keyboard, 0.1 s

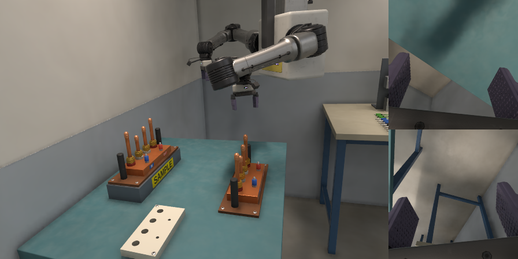R 61 196 1637, 0 100 0, -19 0 98, 94. L 218 295 1242, 3 99 -14, -98 0 -19, 94. Base. Camera 519, -2 30 95, 100 8 0

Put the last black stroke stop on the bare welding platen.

esc
